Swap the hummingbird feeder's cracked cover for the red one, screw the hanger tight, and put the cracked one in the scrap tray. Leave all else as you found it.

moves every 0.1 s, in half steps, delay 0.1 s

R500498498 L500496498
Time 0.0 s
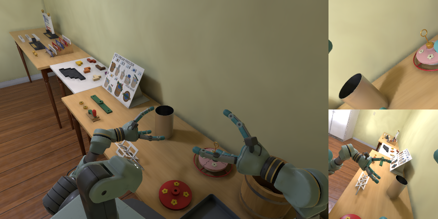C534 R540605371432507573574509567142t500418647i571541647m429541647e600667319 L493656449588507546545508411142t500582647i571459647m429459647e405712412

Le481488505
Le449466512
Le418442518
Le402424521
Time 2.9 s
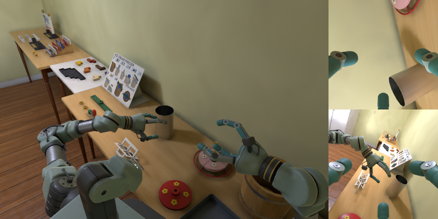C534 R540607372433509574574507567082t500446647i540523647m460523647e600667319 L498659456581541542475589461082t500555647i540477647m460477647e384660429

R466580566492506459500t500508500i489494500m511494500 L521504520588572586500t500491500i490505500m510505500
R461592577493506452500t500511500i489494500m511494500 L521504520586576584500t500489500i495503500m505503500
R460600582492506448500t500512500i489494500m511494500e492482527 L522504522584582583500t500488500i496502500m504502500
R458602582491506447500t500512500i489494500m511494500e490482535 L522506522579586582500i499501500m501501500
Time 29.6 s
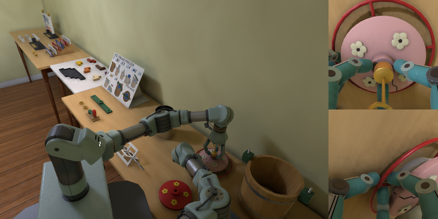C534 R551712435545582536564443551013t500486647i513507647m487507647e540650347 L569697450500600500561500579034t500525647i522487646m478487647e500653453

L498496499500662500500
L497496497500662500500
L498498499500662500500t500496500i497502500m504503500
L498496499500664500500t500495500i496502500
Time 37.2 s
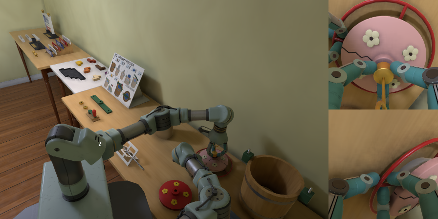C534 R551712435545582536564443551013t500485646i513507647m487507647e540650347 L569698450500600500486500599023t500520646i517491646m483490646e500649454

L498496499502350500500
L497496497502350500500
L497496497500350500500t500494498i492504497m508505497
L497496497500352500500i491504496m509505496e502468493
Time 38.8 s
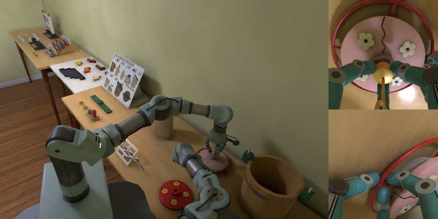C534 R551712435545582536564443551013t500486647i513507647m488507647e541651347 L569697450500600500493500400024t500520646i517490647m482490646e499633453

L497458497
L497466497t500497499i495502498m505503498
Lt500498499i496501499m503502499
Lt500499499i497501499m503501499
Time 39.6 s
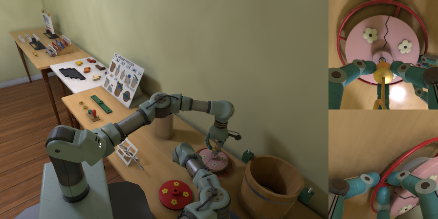C534 R551712435545582536564443551013t500486647i513507647m488507647e541651347 L569691450500600500501500400025t500520646i517490647m482490647e498629452

Lt500496498i494503497m507503497
Lt500494498i492504497m508504497
Rt500499500 L500498498m508504497
Lt500494498i491504496m509505496
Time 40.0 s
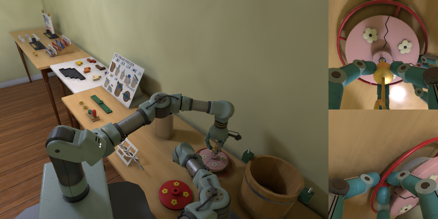C534 R551712435545582536564443551013t500486647i513507647m488507647e541651347 L569691450500600500501500400023t500519646i516490646m482490646e498629452

Lt500495498i492504496m508504496
Lt500496498i493503497m507504497
Li494503497m506503497
Rt500499501 Lm506503498
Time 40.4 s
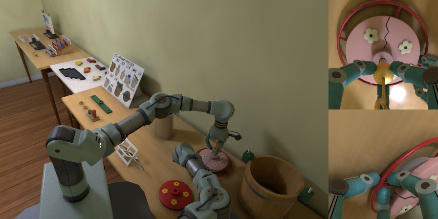C534 R551712435545582536564443551013t500486646i513507647m488507647e541651347 L569691450500600500501500400023t500519646i516490646m482490646e499629451

hold
Rt500493501i505503500m494503500 L495492495501504498500t500495498i493504497m508504497
R499496496t500491501 L487486491503512495500m509504496
Rt500491501m496502500 L476476485504522491500
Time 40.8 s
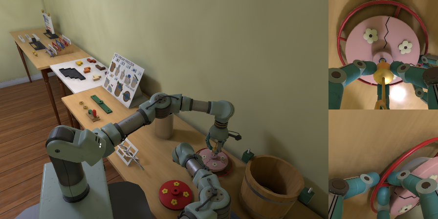C534 R551712435545582536564443551017t500485646i514508647m486509646e541651347 L569691450500600500500500400023t500519646i516490646m482490646e499629452

Rt500491501 L466468479505534488500
R492492494 L459462475507542486500
R487480489 L457458473506548484500i492503497m507504497
R480462478 L454458472508550484500
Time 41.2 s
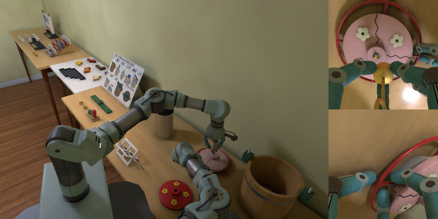C534 R551712435545582536564443551025t500479646i517510647m483510647e541650346 L565687447506600503484503401023t500519646i517491646m483490646e493626457

R477440464500502502500 L454456472508550484500
R487424444500506508500t500492500i509505500m491505500e525452459 L454458470511550485500
R510420420497510515500t500491500i511507500m489507500e538452433 L454456470513550485500
R536420401495516522500t500493500i510506500m490506500e545456413 L454458470515550486500
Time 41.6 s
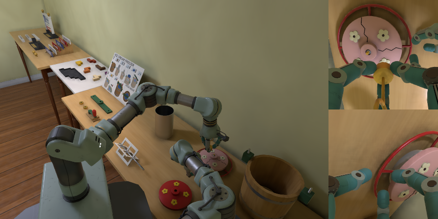C534 R548704430544583535566444550035t500471647i521512647m479512647e542645344 L559682443515599504460510409023t500519646i516490646m483490646e484623463

R554424389492518527500 L454458472515548486500
R562426382492520529500 L454458472517548486500
R564426380490522529500 L454458472518548488500
R565426377490522529500 L454458472518548488500
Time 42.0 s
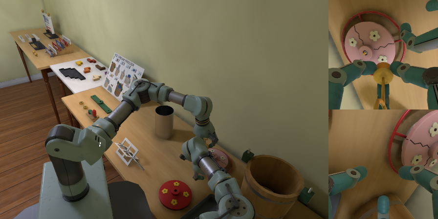C534 R556694414536589529577454546050t500467647i529517647m472517647e549638331 L553676439524597508440521423023t500519646i516490646m483490646e478621468

R565426377490524529500 L454456472520548487500
R567424377489524529500e516460412 L454458472520548487500
R567426377488524528500 L454458472522548489500
R567424377488524528500 L454458472522548489500
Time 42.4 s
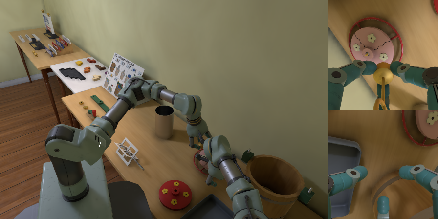C534 R566683396525595520587469538050t500467647i529517647m472517647e553631316 L547670436532594510425532442023t500519646i516490646m483490646e472619471

R565426377488524526500 L454458472524546488500
R565426377488524526500 L454458472524546488500
R565426377486524526500 L454458472526546490500
R566426379485524524500 L454460472526544490500
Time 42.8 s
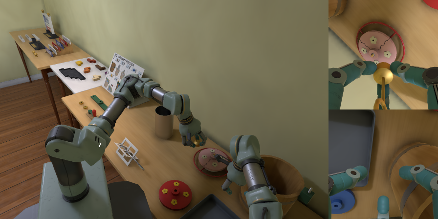C534 R575673378514598511594483528050t500467647i529517647m472517647e554624304 L541664432541591512416542466023t500519646i516490646m483490646e466617472

R564428382485524524500 L454458472528544489500
R555438396486522520500 L454458472528544489500
R542450418489516515500 L454458472531544491500
R528466444492512510500 L457462473529540491500
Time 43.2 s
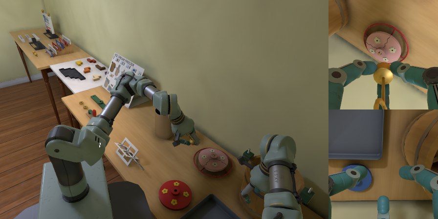C534 R585663362503600503598496518050t500467647i529517647m472517647e552616298 L534658428549586515414550492023t500519646i516490646m483490646e462615473

R515478468 L461466476525534494500
L471474482519526495500
hold
hold
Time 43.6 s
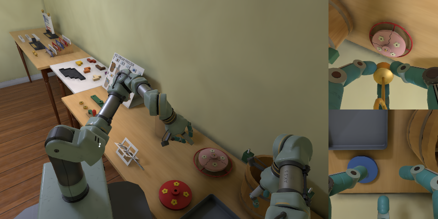C534 R588660356500600500599500514050t500467647i529517647m472517647e551613297 L529654425554582517416553513023t500519646i516490646m483490646e459612473

hold
hold
B500500501
B500504507
B500512519
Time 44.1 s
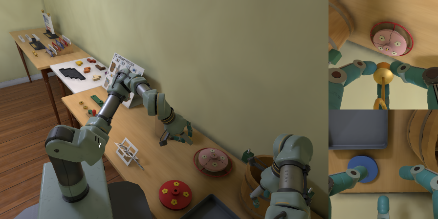C534 R588660356500600500599500514050t500467647i529517647m472517647e551613297 L529653425555582517416552516023t500519646i516490646m483490646e459611473

B499522534
L494498510500500498500 B498530548
Lt500496499m507503498 B497538560
B496544570
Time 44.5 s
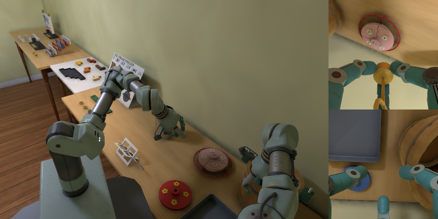C534 R582660379500600500597500524050t500467647i529517647m472517647e550612322 L517653441553582523415552508023t500519646i516490646m483490646e437612485

B496548577
Li494503497m507503497 B495550581
Lt500498499i495502498m505502498 B495550582
Li496501498m504501498 B495550581
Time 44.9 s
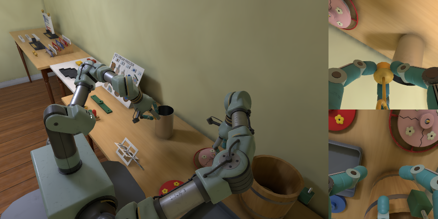C534 R565660420500600500591500541050t500467647i529517647m472517647e546612353 L489653469548582532416553492023t500520646i516490646m482490647e408611496

Lt500499500i497501499m503501499 B496547577
B496543569
Lt500498499i496501498m504502498 B497536559
L504496491 B498529547
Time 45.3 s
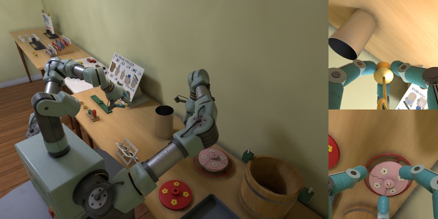C534 R536660462500600500580500560050t500467647i529517647m472517647e532612392 L451653494540582541419553474024t500520647i517490646m482490647e367611503

Lt500499499i497501499m503501499 B499521534
Lt500498499i496501498m504501498 B499512519
Lt500495498i493502497m506502497
Lt500494498i492503497m508503497
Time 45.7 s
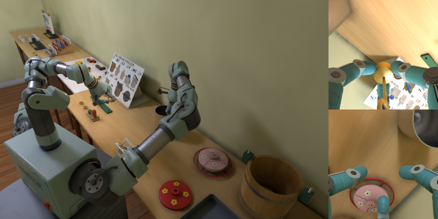C534 R519660480500600500574500568050t500467647i529517647m472517647e523613409 L432653503536582545422553466024t500521646i517490646m482490646e348611503

Lt500494498i491504497m509504497
Lt500494497i491505496m509505496
Lt500494498i491504496
Lt500495498i492503497m507504497
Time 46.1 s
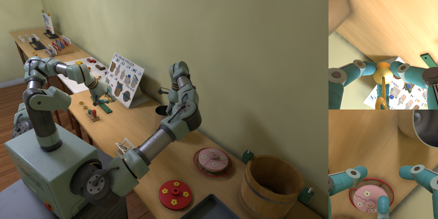C534 R520660479500600500574500568050t500467647i529517647m472517647e522613410 L433653502536582545422553466023t500519646i516490646m483490646e347611503

Lt500496498i493503497m507503497
Lt500496498m506502497
Li494503498m506502498
Lt500496499i494503497
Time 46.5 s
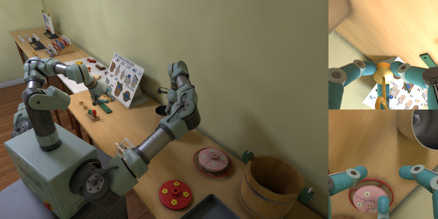C534 R519660480500600500574500568050t500467647i529517647m472517647e522613410 L432653502536582545422553466023t500520646i516490646m483490646e347611503

Lt500495498i492503496m507503497
hold
Li493503497
hold
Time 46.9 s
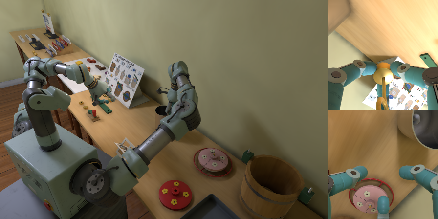C534 R519660480500600500574500568050t500467647i529517647m472517647e522613410 L432653502536582545422553466023t500519646i516490646m483490646e347611503

R504500493500502500500
R513506487500506500500
R533518476500516500500
R556534460500528500500
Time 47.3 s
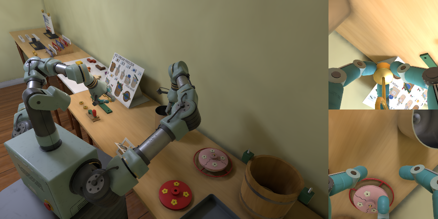C534 R520660479500600500574500567050t500467647i529517647m472517647e523613409 L432653502536582545422553466023t500519646i516490646m483490646e347611503

R580548446500538500500
R593556435500544500500
R603562430500548500500
R606564427500550500500
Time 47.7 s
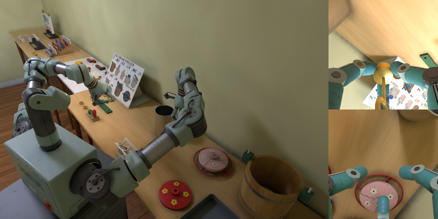C534 R529666473500600500584500555050t500467647i529517647m472517647e529617403 L432653502536582545422553466023t500519646i516490646m483490646e347611503

R606564427500552500500
R606564427500552500500
R606564427500552500500
R606564427500552500500
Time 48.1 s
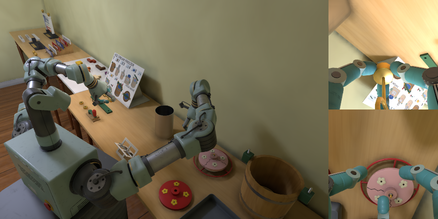C534 R545676463500600500595500531050t500467647i529517647m472517647e536623393 L432653502536582545422553466023t500519646i516490646m483490646e347611503

R604564428500550500500
R602562428500548498500
R588554438500542498500
R570542450500534498500
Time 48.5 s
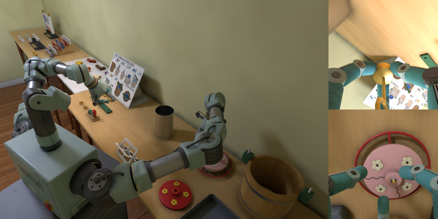C534 R561686453499600500600501506050t500467647i529517647m472517647e541630385 L432653502536582545422553466023t500519646i516490646m483490646e347611503

R545526467500524498500
hold
hold
hold
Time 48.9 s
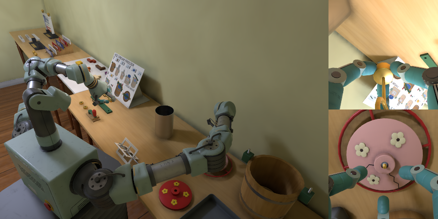C534 R570691447500600500600500491050t500467647i529517647m472517647e543633382 L432653502536582545422553466023t500519646i516490646m483490646e347611503

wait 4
R496496499
hold
hold
hold
R493506506t500501500i499499500m501499500
R491518513502500501500t500505498i494497498m505497498
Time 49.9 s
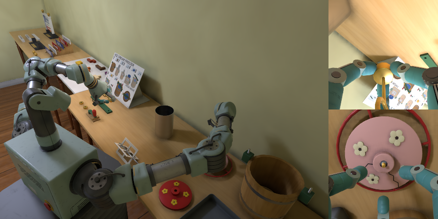C534 R570691447500600500599500490050t500467647i529517647m472517647e543634382 L432653502536582545422553466023t500519646i516490646m483490646e347611503

R488536517t500501500i499499500m500499500
R490550517m500500501
R493554512t500499501m498501501
R495548505t500504500i497498500m503499500e500536510
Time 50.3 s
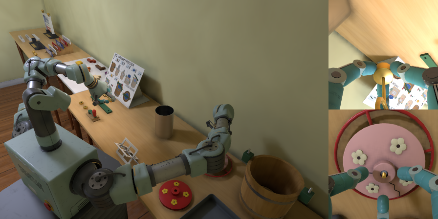C534 R569697450499600500599501490047t500468647i527515647m473516647e543636383 L432653502536582545422553466023t500519646i516490646m483490646e347611503

R496534501t500505500i495498500m505497500e502532508
Rt500505500i495498500
Rt500502500i499499500m502499500
Rt500505499i494496498m506497498
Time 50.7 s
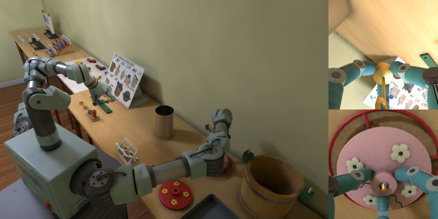C534 R569702450499600501599501490037t500474647i523513647m477513647e543641384 L432653502536582545422553466023t500519646i516490646m483490646e347611503

Rt500502500i498499500m502499500
R498496499t500504499i494497498m506497498
R498482499t500507497i491495496m510494496
R498466499t500506497m509495496
R498436499t500504498i493496497m507496497
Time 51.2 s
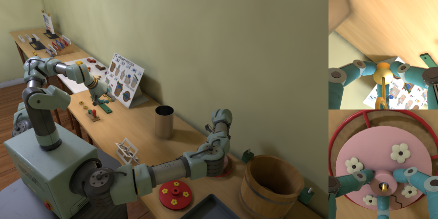C534 R569702450499600500599501490032t500476646i521512646m479512646e543641384 L432653502536582545422553466023t500519646i516490646m483490646e347611503

R493414498500496500500i494497498m506497498
R481416498500492500500i493497497m507496497
R465432498500484500500t500506498i492496497m508496497
R440458498500472500500
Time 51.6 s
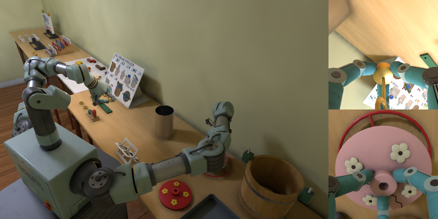C534 R568691450499600501600501492032t500476646i521511646m479512646e543635384 L432653502536582545422553466023t500519646i516490646m483490646e347611503

R419476497500462500500
R402490495500454500500
R394496494500450500500
R392502495500448500500
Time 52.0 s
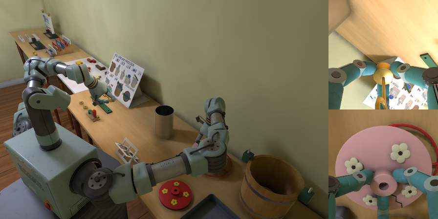C534 R557688450500600500599500510032t500476646i521511646m479512646e543632381 L432653502536582545422553466023t500519646i516490646m483490646e347611503

R392508495500448500500
R392516497500448500500
R392526495500448500500
R392536495500448500500
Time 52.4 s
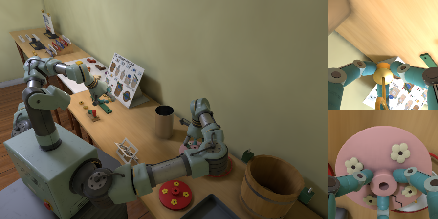C534 R541689449500600500593500536032t500476646i521511646m479512646e543632378 L432653502536582545422553466023t500519646i516490646m483490646e347611503

R392546495500448500500
R392556497500448500500
R394564496500450502500
R411570497500458502500
